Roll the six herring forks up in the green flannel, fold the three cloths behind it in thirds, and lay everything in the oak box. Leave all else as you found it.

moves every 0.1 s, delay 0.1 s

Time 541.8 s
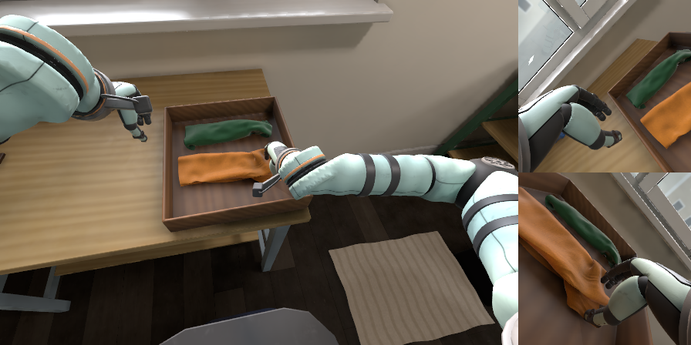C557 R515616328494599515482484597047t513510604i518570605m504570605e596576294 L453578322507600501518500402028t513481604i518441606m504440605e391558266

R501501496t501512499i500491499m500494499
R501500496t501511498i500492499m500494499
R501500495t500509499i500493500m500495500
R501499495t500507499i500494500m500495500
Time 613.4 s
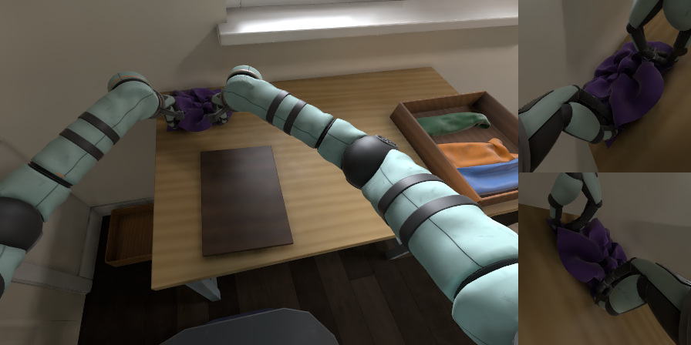C557 R480619371495600502448496586000t514535602i518547603m504549603e553576304 L448619367503600503502503400008t513472604i518452605m504451605e415580275

Ri500498500 Lt500495500i500505500m500505500
Rt500503499m500499500 Lt500495500i500506500m500505500
Rt500503499i499497499m500498500 Lt500495500i500506499m500505500
Lt500495500i500506498m500505500
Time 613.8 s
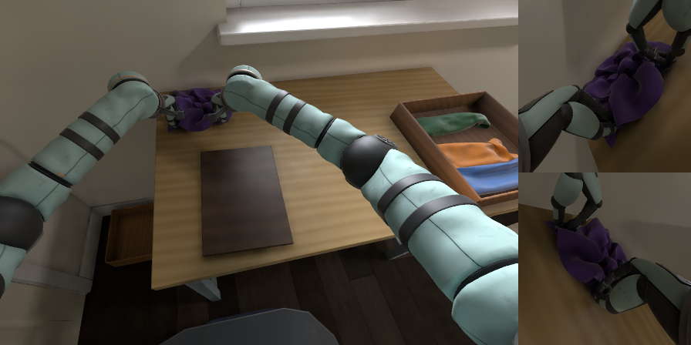C557 R480619372495600502448496586000t514537602i518546603m504548603e552576305 L448619367503600503502503400000t513468605i518457606m504456605e415580275

Lt500494500m500505500
Rt500503499 Lt500493499m500504500
Li499502499m500501499
L500503500t501489496i499506498m500502498
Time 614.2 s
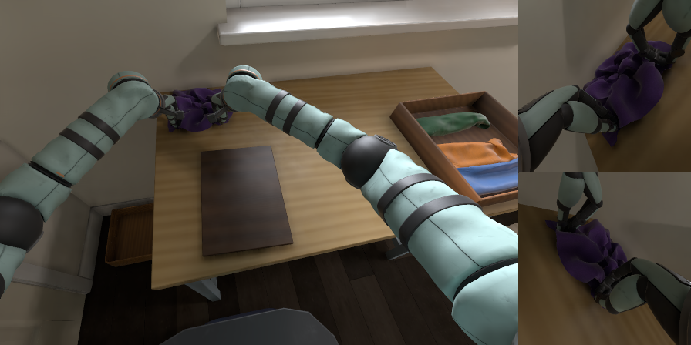C557 R480620372495600502448496586000t514537602i517546603m504546603e552576305 L448619367503600503502503400000t513466606i518459605m504461606e415580275

Ri500497499 Lt501485494i498509496m500504497
Lt501485494i498511496
hold
R501500499 L500501499
R501498499 L500499499
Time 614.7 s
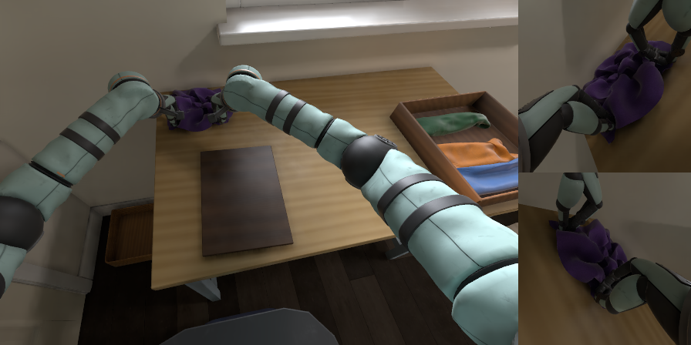C557 R480619371495600502448496586000t514537602i517545603m504546603e552576304 L448619367503600503502503400000t511463604i516457606m503461605e415580275

R501494499 L500495499
R501489499 L500491499
R501485498500501500500m500499500 L500486498
R503482498500503500500t499494503i501504502m500502502 L499483497500499500500
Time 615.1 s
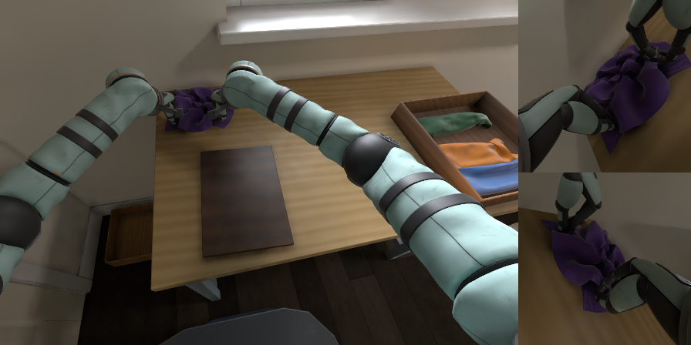C557 R480617371495600501449496586000t513537602i517546603m504546603e553575304 L448617367504600503502503400000t511463605i516457606m503461605e415579274

R503486499t499497503i501501502m500499502 L499487497
Ri501500502m500498502
Rt500502501i500497501m500496501
R501498499t500504500i500495500m500496500 Lt502499499i502502499m501497500
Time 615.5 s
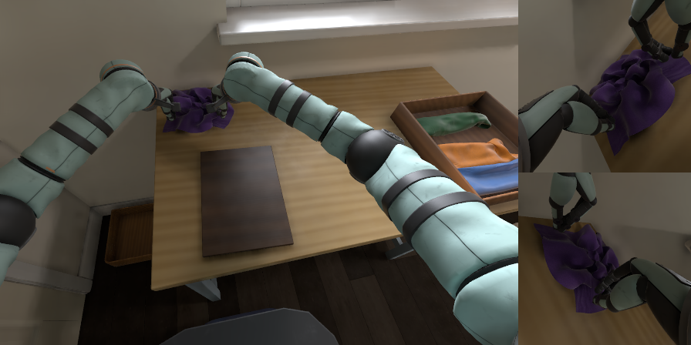C557 R481613371495600502451496587000t512534605i518547606m504545606e554573305 L447613366504600503503503400000t511463605i516457606m503461605e414578275

Rt501504499i499497499m500498499 Lt501499500
Rt501509497i499494497m500497498 Li502501500m500498501
R500499498t501512496i499492497m500496498 L500498498t500496498i500503499m500500501
Rt501504499i500497499m500498500 Lt500497498
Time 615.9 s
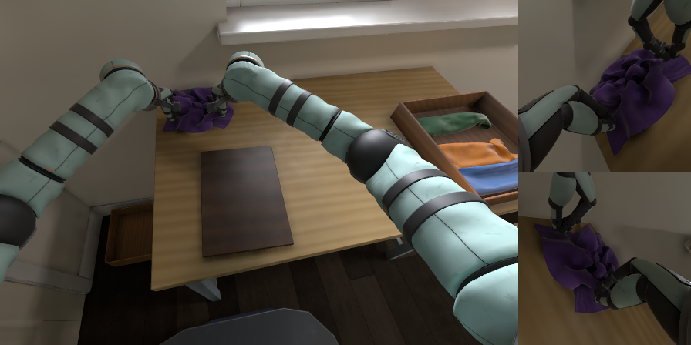C557 R481613371495600502451496587000t512537604i517544605m504543605e554573305 L447613366504600503503503400000t512464605i518456606m503459605e414578275

Ri500497499 Lt500498499i500503499
Rt501503499m500499499 Lt500497499i500503499m500501499
Lt500496499
hold
hold
Ri500497499
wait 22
Lt500497499
hold
hold
hold
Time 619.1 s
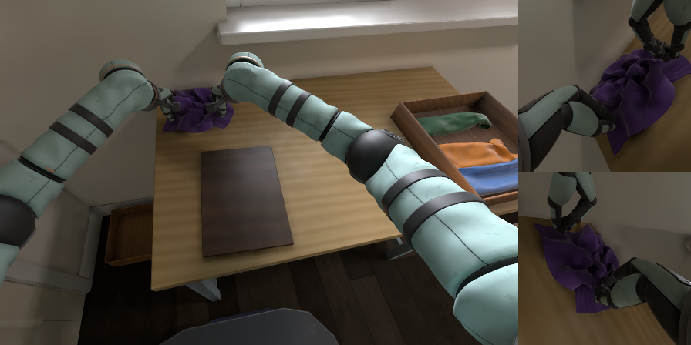C557 R481613371495600502451496587000t513537604i518544605m503542605e554573305 L447613366504600503503503400000t512464604i519457606m503459605e414578275

hold
hold
hold
Rt500503498
hold
hold
hold
Ri500498499
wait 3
Li500502499
hold
hold
Lt500497498
Li499503499
Lt500497498
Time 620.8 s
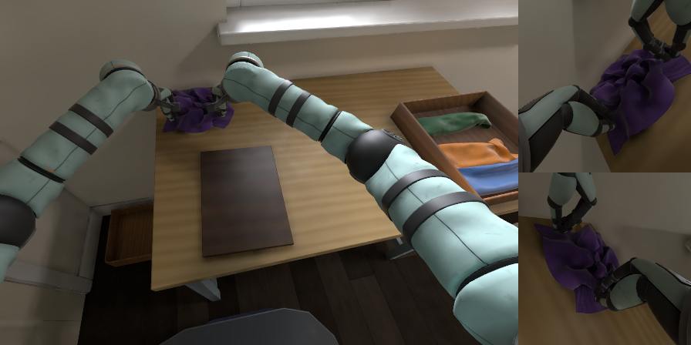C557 R481613371495600502451496587000t512536604i518544605m503542605e554573305 L447613366504600503503503400000t512464604i519457606m503459605e414578275

R501498499500501500500t501504500i499497500
R501498499500504501500t501502500i499499500m500501500 L500498499500501500500t500499500i500501500m500498500
R501497499500509501500t500498501i499501500m500503501 L499497500501502499500t500502500i500498500m500496500
R502497500500513502500t500490500i500508500m500509500 L498497500501503499500t500510501i500489501m500489501
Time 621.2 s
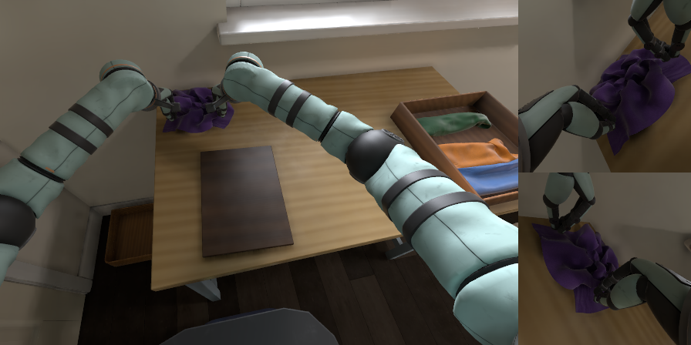C557 R481613371495600501453496588000t512536604i518544606m503543605e554573305 L447613366504600503502503400000t512464604i519457606m503459605e414578275

R502496500500516503500t500497500i500501500m500503500 L497497500501504499500t500505501i500496500m500495501
R502497499500516502500t500493500i500506500m500506500 L497497500501504499500t500508500i500492500m500492500
R502497499500515502500t500498500i500501500m500502500 L498497500501503499500t500502500i499499499m500498500
R502497500500514502500t500492500i500507499m500507500 L498498499500503499500t500507500i499493500m500493500
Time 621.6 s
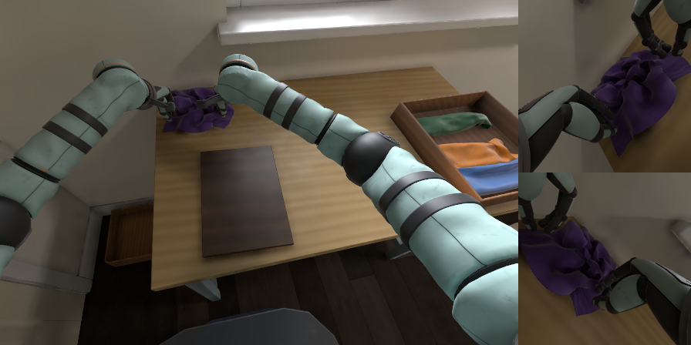C557 R481612372492600503474495596004t512531604i518548606m503548605e552574304 L446612367506600504497505400007t512471605i519451606m503452605e413578274

R502498500500512502500t500498500i500502500m500502500 L498498499500503499500t500502500i499498500m500498500
R501498499500509501500t500493500i500506500m500506500 Lt501507500i500494500m500493500
R501498499501507501500t500498500i500502500m500502500 L500498499500502500500t501501500i500499500m500498500
R501498499501506501500t501493500i500507500m500507500 L500498499t500507500i500494500m500493500
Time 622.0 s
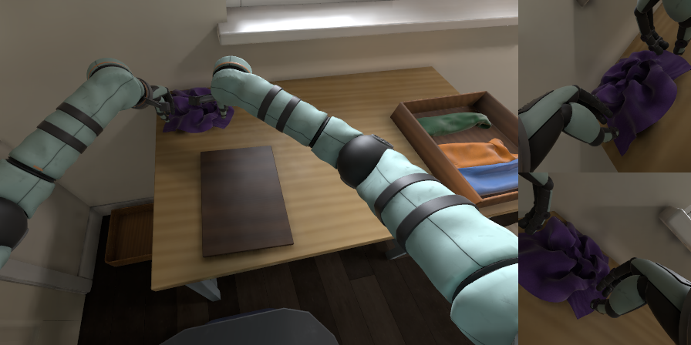C557 R482612372490599504492495600014t512526605i518553605m503553605e550575304 L445612367507600504494505400017t512475604i518446606m503446605e412577274

R501499498500504500500t501492500i500508500m500508500 Lt500507500i500493500m500493500
R501501498 L500500499
R501504499 L500503499
R501505499t500498500 L501504499
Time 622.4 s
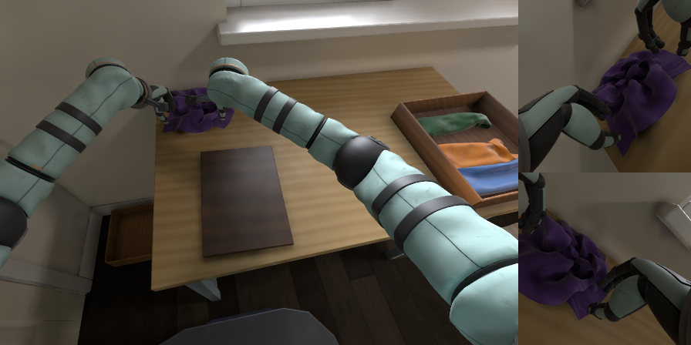C557 R482612372490599505498495600030t513518605i518561605m503561605e549576303 L445613367507600504492505400031t513482604i518439606m503439605e412577274

R501504499 L501503499
R501502499 L500501499501500500500
hold
hold
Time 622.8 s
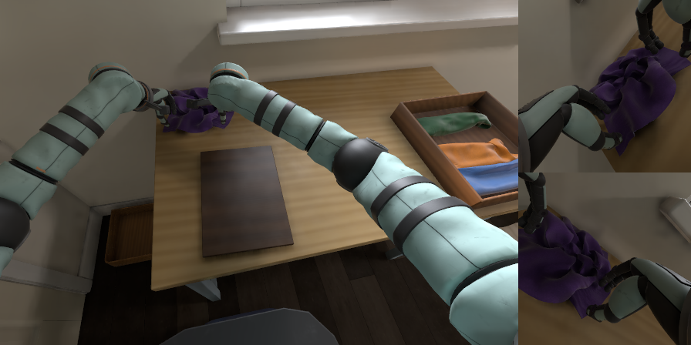C557 R482615372490599505498495600034t513516605i518563605m503563605e549576303 L445615368507600505492505400034t513484604i518437606m503437605e412578273

L501498498
hold
L501499499
R501500499 L500501499
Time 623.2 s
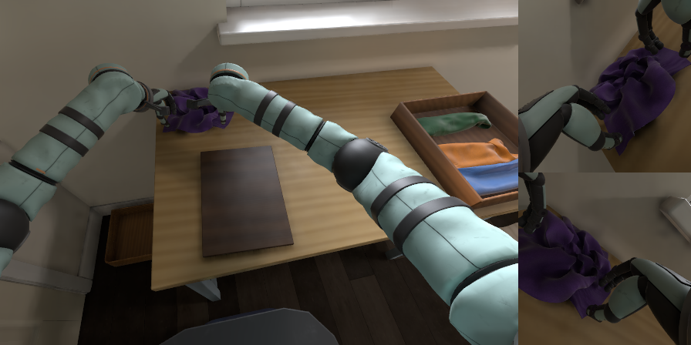C557 R482615372490599505498495600034t513516605i518563605m503563605e549576303 L445615367507600505492505400034t513484604i518437606m503437605e412578273

R500503499 L501503499
R500504499 L501503498
R501503499 L501503498
R500502499 L501503499
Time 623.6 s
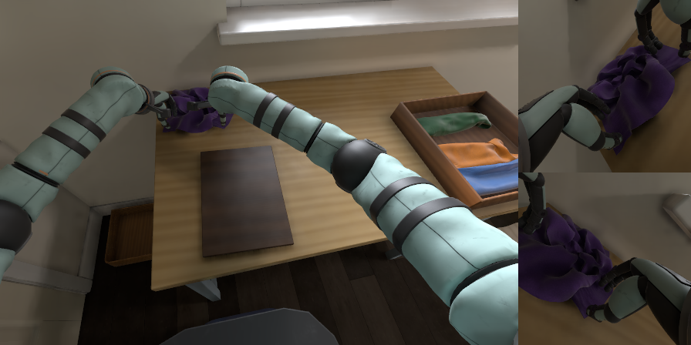C557 R482617372490599505498495600034t513516605i518563605m503563605e548577303 L445617367507600505492505400034t513484604i518437606m503437605e412579273

R500502499 L501502499
R501501499 L500501499
R501502498 L500502499
R501502498 L501502498
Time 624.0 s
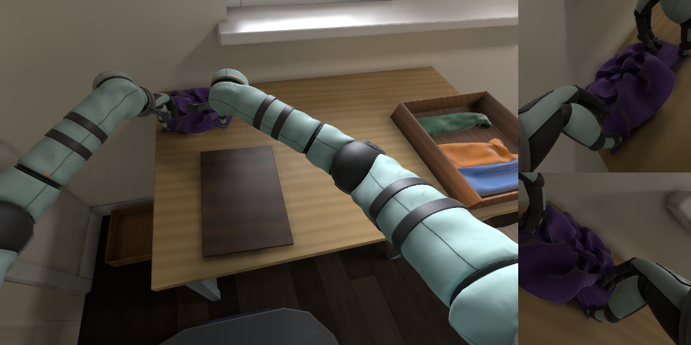C557 R482618372490599505498495600034t513516605i518563605m503563605e548577302 L445618368507600505492505400034t513484604i518437606m503437605e413580273

R501498499 L501498499
hold
hold
hold
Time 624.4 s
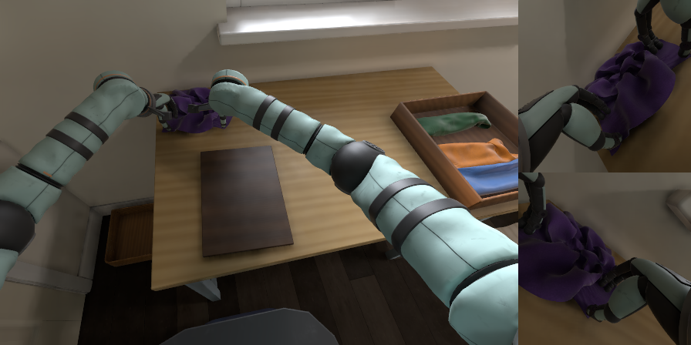C557 R482618373490599505498495600034t513516605i518563605m503563605e548577302 L445619368507600505492505400034t512484604i518437606m503437605e413580273

L500498498
hold
hold
R500499499 L501499499
R500500499 L501501499
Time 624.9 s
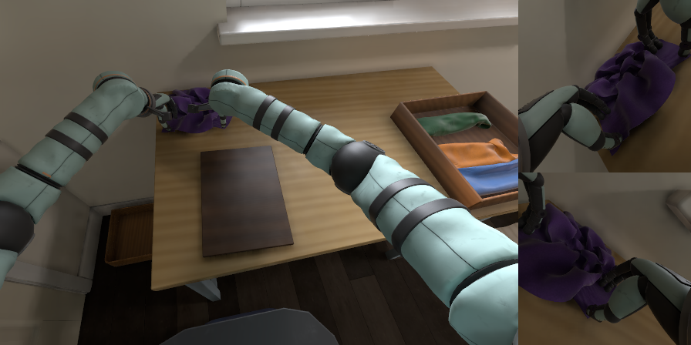C557 R482618373490599505498495600034t513516605i518563605m503563605e548577302 L445619368507600505492505400034t513484604i518437606m503437605e413580273

R500501498 L501502499
R501502499 L501503499
Rt500499500
R500502500
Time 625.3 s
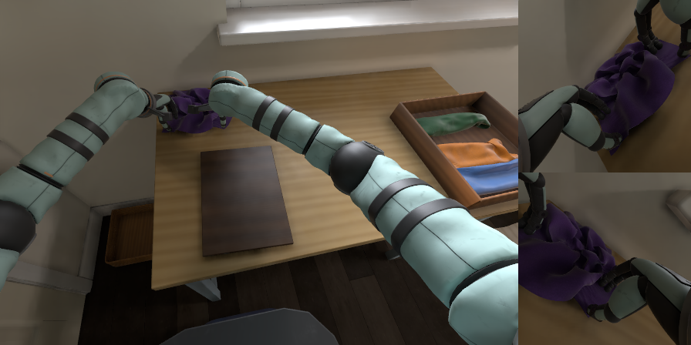C557 R482619373490599505498495600033t513517604i518563605m503563605e547578303 L445619368507600505492505400033t512483604i518437606m503437605e413580274

Lt501501501
Rt499498500
hold
Lt502501501
Rt500498501i500499500 Lt502500501i500502500m500501500
Rt500501500i500498500 Lt501497500i500503500
R501502500t501506499i500495499m500498499 Lt501492499i500506499m500503500
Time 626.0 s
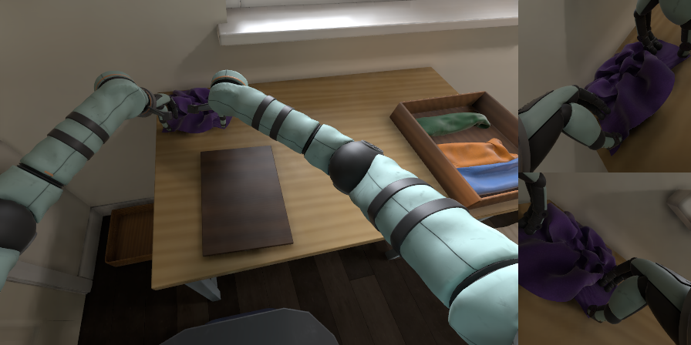C557 R481619373490599505498495600033t512517604i518562605m503563605e547577303 L445619368507600505492505400033t512484605i518438606m503437605e413580274

Rt501511498i500492498m500496499 Lt501490498i500506499m500504499
Rt501512498i500493498m500496499 L500502500t501493498i500504499
Ri500494499m500496500 Lt501493498i500504499m500503499
R501501500t500506499i500496500m500497500 L501501500t500498500i500502500
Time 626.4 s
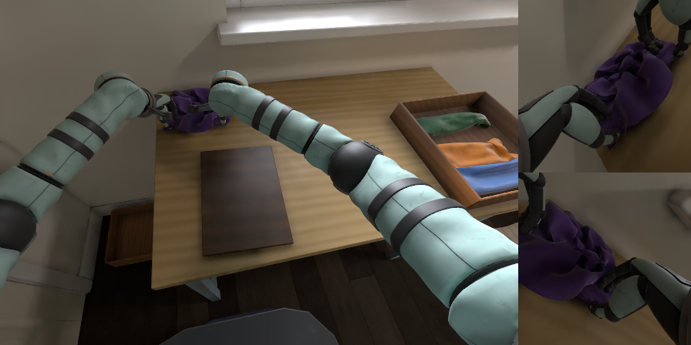C557 R482619373490599505498495600020t513524603i518555604m503560604e547577303 L445619368507600504492505400021t513476603i518444605m503441605e413580274

R501501499m500497500 L501501499t500500501i500501500
Rt500501500 Lt500502501i500499500
Rt500498501i500500501m500499501 Li500499500m500500501
R500502499t500497502i500501501 L501502499t500503501
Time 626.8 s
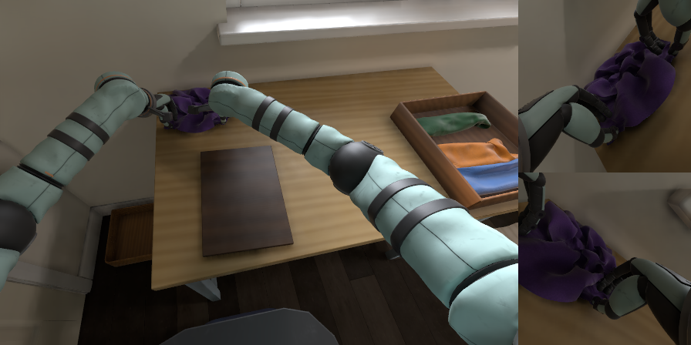C557 R482619373490599505498494600012t514529602i518552604m503556604e547578303 L445619368507600505492505400018t513474603i518445604m503443604e413580274

Rt499496502
Rm500500501 L501503499i500499501
Rt500495501i500501500 Lt500504501
Ri500502500 Li500498500
R501503500t500494502m500500501 L500503500t500502501i500501500m500501500
Ri500502501 Lt501497500i500504499m500502500
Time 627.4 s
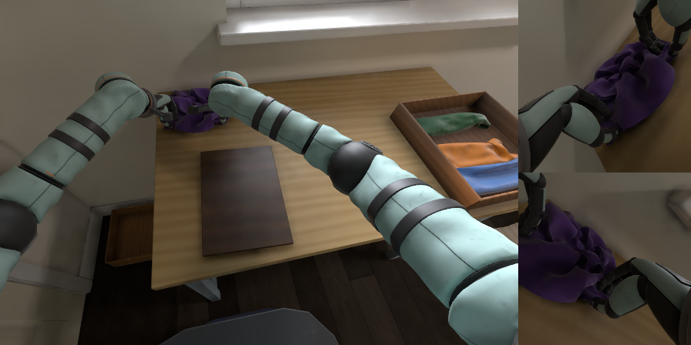C557 R481619374490599505498494600013t513529603i518553605m503556604e547578303 L445619368507600505492506400018t513474603i518444605m503443605e414580274

Rt499494502 Lt501492498i500507498m500503499
Lt501491498i500507498m500504499
Rt499498500i500498499
R501503499t500503500i500495499m500499500 L500502500
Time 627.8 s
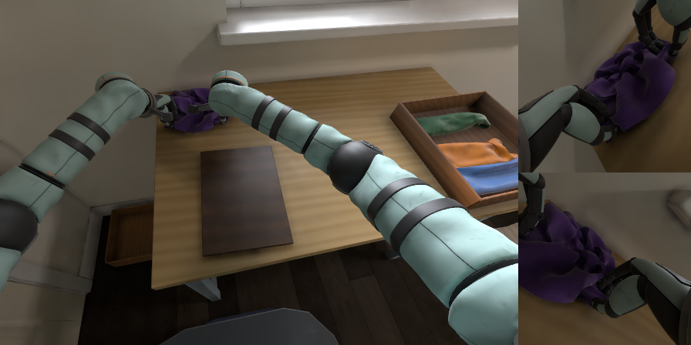C557 R481619374490599505498494600014t513528603i518555606m503555605e547577303 L445619369507600505492506400009t513469602i518449604m503445604e414580274

R501502499t500507498i500493498m500497499 Lt500497500i499502500m500502501
Rt500508498i500494498 L500502499
Rt500507498i500495498m500497499 Li500502500
R501502499 L500503499t500497499i500503499m500502500
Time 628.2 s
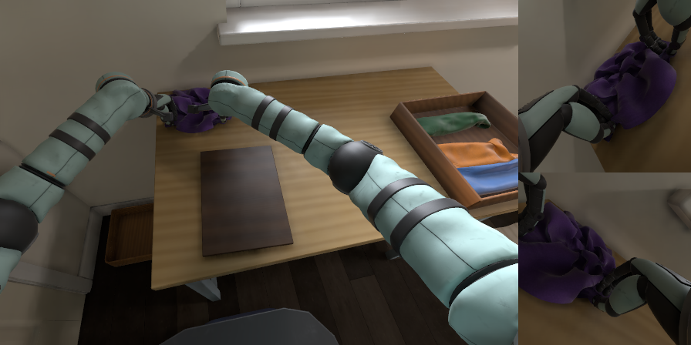C557 R481619374490599505498495600005t513533602i518549604m504552604e547577303 L445619369507600505492506401003t514465602i517451603m503448603e414580274

Li500503500
Rt500503499i500498500m500499501 Lt500499500i500501500m500501501
R501502500 Lt500501500m500499501
Lt500503501i500500501
R500503499t500502500 Lt500504502i500499501
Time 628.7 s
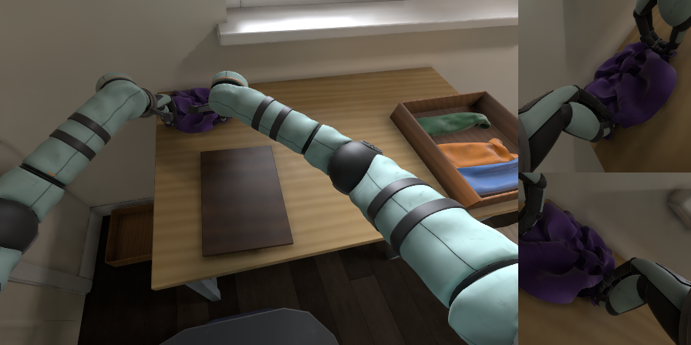C557 R481619374490599505498494600001t513535602i518548604m504551603e547577303 L445620369507600505492506401000t513464602i517452604m503451603e414580274

Rt500500501i500499500 Lt500505502i500498501m500498502
Rt500503499i500497499m500499501 L500504499t500500501i500501499m500500501
Rt500504499 Lt500496498i500504498m500502500
R501503500t500505498i499496499m500498500 L500504500t500495498
L500503500i500504499
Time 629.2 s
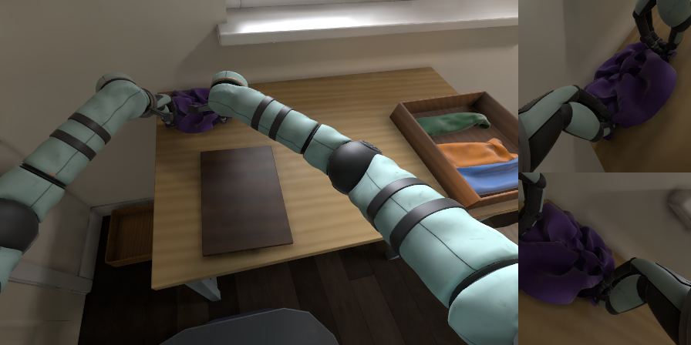C557 R481619374490599506498494600001t513535602i518547604m504550603e546577303 L445620369507600505492506401000t513464602i517453604m503451603e414580274

hold
Ri500496499
hold
L500503499
hold
Rm500498500
hold
R501502499
R501501499 L500502499
R501499499 L500500499
R501497499 L500498499
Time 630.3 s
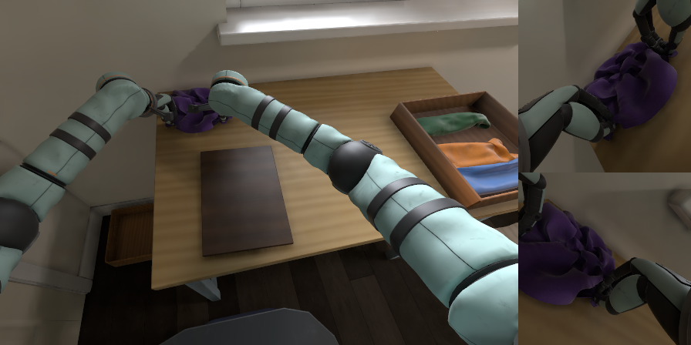C557 R481619374490599505498494600000t513535602i517547604m503549603e547577303 L445619369507600505492506400000t513464602i518453604m503452603e414580274

R501494499t501506498 L500495499
R501491499i500496499 L500491499
R501489498 L501488498i500504499m500501500
R502487498500499500500m500499500 L501487497500499500500
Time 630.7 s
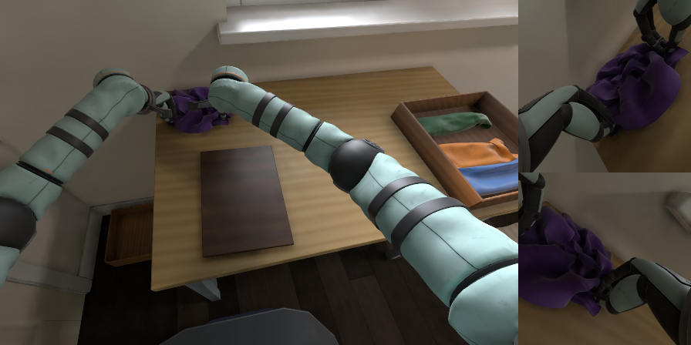C557 R482617374490599505498495600000t513536602i518547604m503548604e547577302 L445617369507600505492505400000t513464602i518453604m503452604e414579274

R503486498500497500500 L500486497500498500500
R503485499500496500500m500499500 L500485497500496500500t501495499
R505483499500496499500i499495498 L500483496500496500500
R505482498500496499500m500499500 L499481496500496500500i499505498
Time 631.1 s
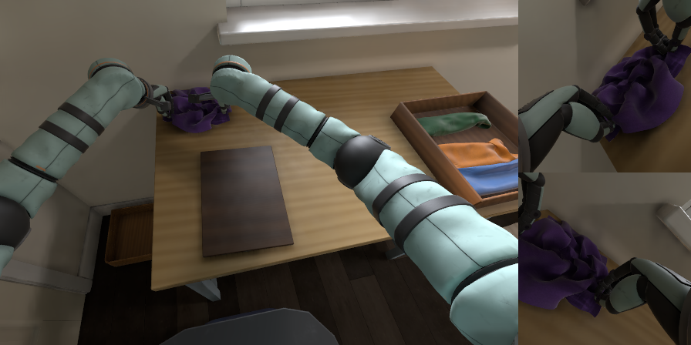C557 R483611374490599505493495600000t513537602i518546604m503548604e549575303 L445611368507600505496506400000t513464602i518453604m503453604e413577274

R505480498500496498500t501505498 L500480495500495500500t500495498m500501500
R506479497500496498500 L500479494500495501500
R508478496500495498500 L500478494499495501500t501495498
R509477496500495498500 L500477493499494502500
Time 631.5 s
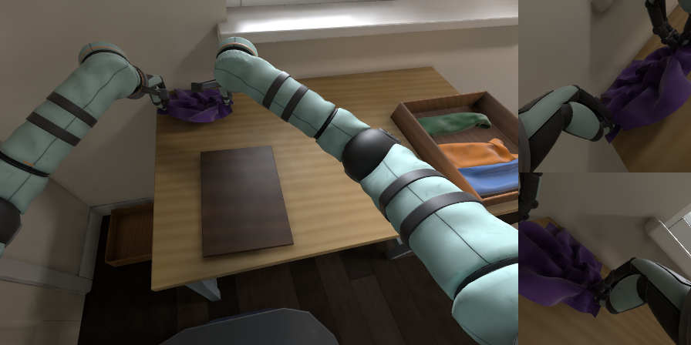C557 R485603373492600504487495599000t513537602i517547604m503548604e552573305 L445603366506600506503506400000t513464602i517453604m503453604e411575274

R508479496500496498500 L500478493500495502500
R506483496500497498500 L500482494500496502500
R504489498500498498500 L500489496500497501500
hold
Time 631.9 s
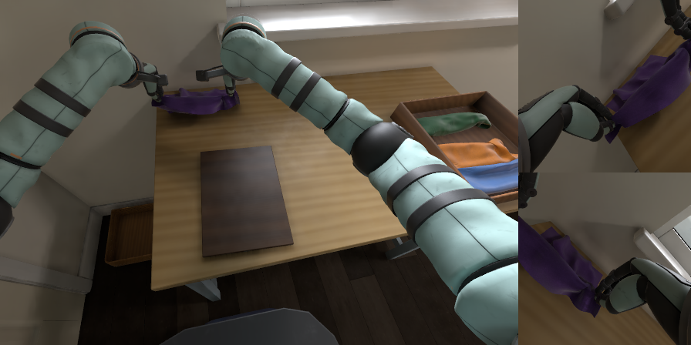C557 R488595372495600504481495598000t513537602i517547604m503548604e555570306 L444595364503600506510505401000t513464602i517453604m503453604e410572275

R500498499
hold
hold
L500498498
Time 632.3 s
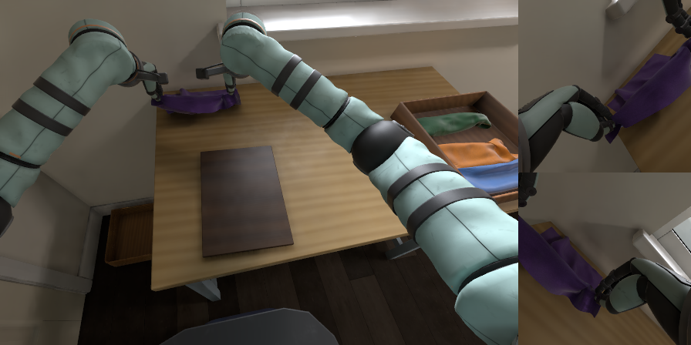C557 R488594372496600504481495598000t513537602i517547604m503548604e555569306 L444595364503600506511505401000t513464602i517453604m503453604e410572275

hold
hold
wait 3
R501492498 L501492498
R502485497e502492503 L502485497500499500500
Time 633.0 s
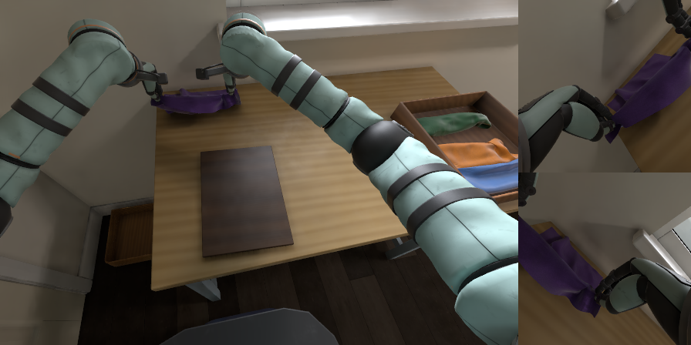C557 R488594372496600504481495598000t513537602i517547604m503548604e555569306 L444594364503600506511505401000t513464602i517453604m503453604e410572275

R504478497e502489504 L502478496500498500500
R505473496e501488503 L503472496500497500500
R504469495 L503470495
R505470495 L503470494500498500500
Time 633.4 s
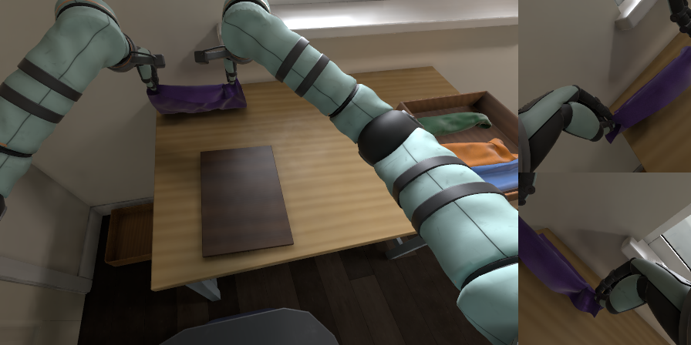C557 R489584371496600504481495598000t513537602i517547604m503548604e557565308 L445584362503600506514505401000t513464602i517453604m503453604e410568277

R505471494 L503471493500498500500
R505471494 L504471493500498500500
R505471493501500500500 L504471493
R505471491 L504471491500499501500
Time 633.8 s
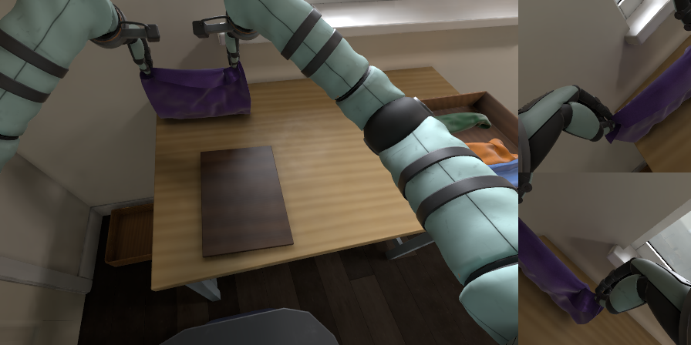C557 R491572369496600504481495598000t513537602i517547604m503548604e557560309 L446572360503600506517505402000t513464602i517453604m503453604e410562279

R506471491501500500500 L505471490501498501500
R507471490 L506471489
R507472489501500499500 L506472489501499501500
R506473489502500499500 L506473489501499501500
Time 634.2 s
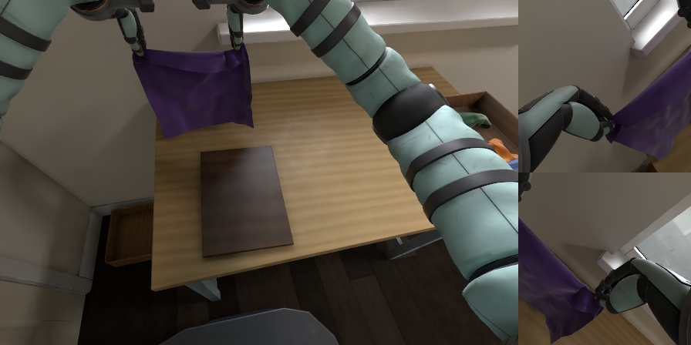C557 R494560365496600506481493598000t513537602i517547604m503548604e559555310 L448560356502600507519507402000t513464602i517453604m503453604e410556280

R505478490 L505478490501499501500
R504484492501500500500 L503484492
R502491495 L502491495
R501496498
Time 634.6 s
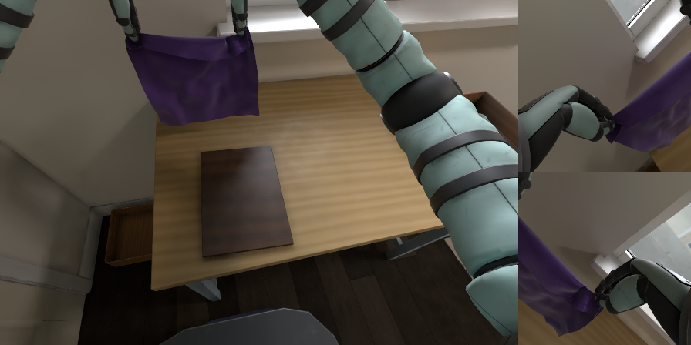C557 R496552362496600508480491598000t513537602i517547604m503548604e560550311 L450552353500600509520508402000t513464602i517453604m503453604e410551281

hold
hold
hold
hold
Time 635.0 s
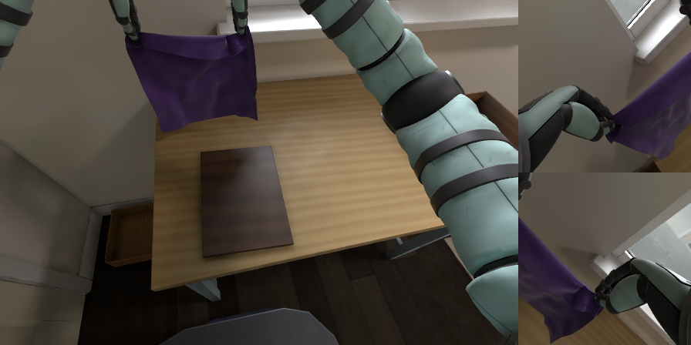C557 R496552362496600508481491598000t513537602i517547604m503548604e560550311 L450552353500600508520508402000t513464602i517453604m503453604e410550281

hold
hold
hold
hold
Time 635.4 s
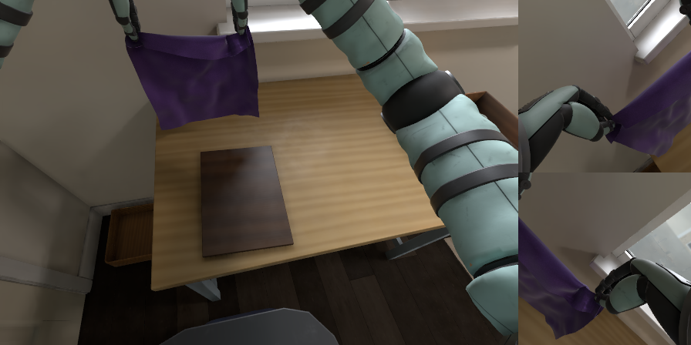C557 R496552362496600508481491598000t513537602i517547604m503548604e560550311 L450552353500600508520508402000t513464602i517453604m503453604e410550281

hold
hold
hold
hold
